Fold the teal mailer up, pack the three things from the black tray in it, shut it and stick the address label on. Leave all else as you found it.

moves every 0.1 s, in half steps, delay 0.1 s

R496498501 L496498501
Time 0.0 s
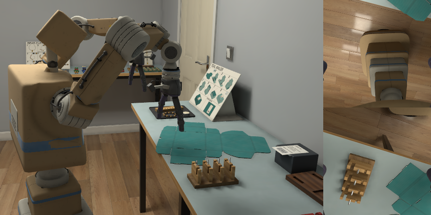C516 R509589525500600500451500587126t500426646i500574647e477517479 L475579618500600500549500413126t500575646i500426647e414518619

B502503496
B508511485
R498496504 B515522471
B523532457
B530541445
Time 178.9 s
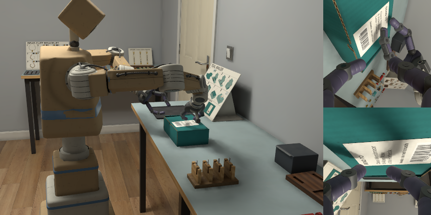C516 R536621635491570571401500488026t500478647i500520647e508555540 L506610643580547464555418515029t500523646i500478646e432560722

R480498492t500496500i500505500 L477466609
R481500491t500497500 L484476568
R483504493 L494488526
R491514494i500501500
R495518496
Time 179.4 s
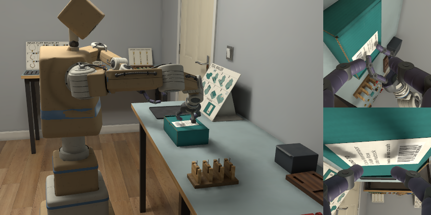C516 R531622634491570571401500488035t500474646i500526647e509555536 L501604664580547463555418515029t500523646i500478646e410556732

R492500496
R487480495t500501500i500499500
R473480492t500505499i500493498
R463494489t500510497i500486496
R473510490t500501500i500499500
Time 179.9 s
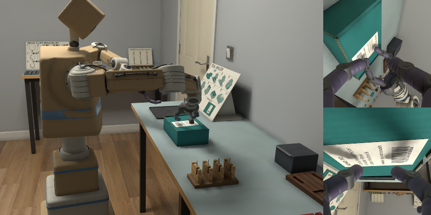C516 R528622633491570571401500487033t500475646i500525646e509554534 L502604664580547464555418515029t500523646i500478646e410556732

R487520495e500508503
R495516496
hold
hold
Rt500498501
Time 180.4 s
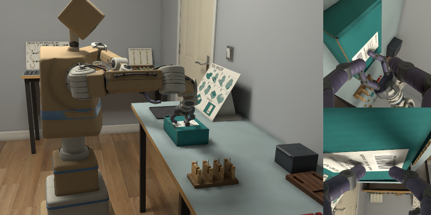C516 R525624632491569572401500487030t500477645i500523646e509555532 L501604664580547464555418515029t500523646i500478646e410556732

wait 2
Rt500497501
L500498497
hold
L500496497
hold
Rt500496501
R500490497
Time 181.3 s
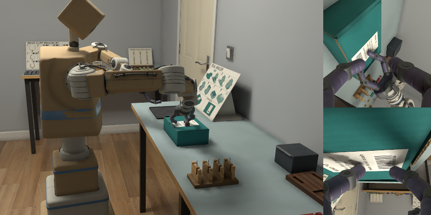C516 R525624632491569572401500487030t500477646i500523646e509555532 L502604664580547464555418515029t500523646i500478646e411556732

R499466496
R500446486i500501500
R501442463t500501500
R504444436t500500499i500502500
R506448412500500500500
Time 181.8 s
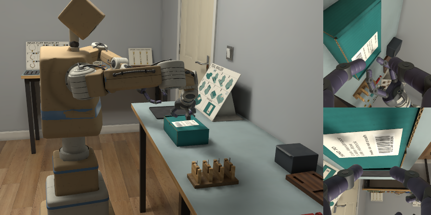C516 R525615627491570571401500488034t500474647i500524646e509550528 L502604664580547464555418515029t500523646i500478646e411556732

R508452401t500499500i500503500
R509452395i500502500
R509454398t500498500i500503500e472470422
R509452398e468474427
R505462418e473484445
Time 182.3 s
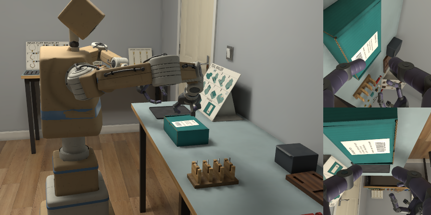C516 R528603602492569572401501488038t500472646i500527646e503543506 L502604664580547464555418515029t500523646i500478646e411556732

R502480457
hold
R498498501
L497498500
hold
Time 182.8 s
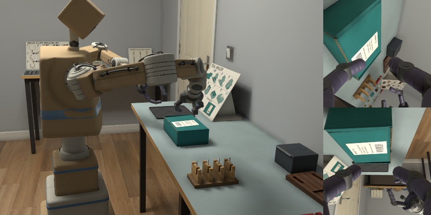C516 R529599594491570571401500488040t500471646i500528646e500540498 L502604664580547464555418515029t500523646i500478646e411555732

hold
hold
hold
hold
hold
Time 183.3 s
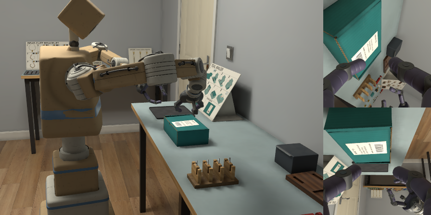C516 R529599594491570571401500488040t500471646i500528646e500540498 L502604664580547464555418515029t500523646i500478646e411555732

hold
hold
hold
hold
hold
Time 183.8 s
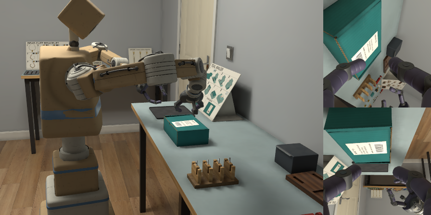C516 R529599594491570571401500488040t500471646i500528646e500540498 L502604664580547464555418515029t500523646i500478646e411555732

done
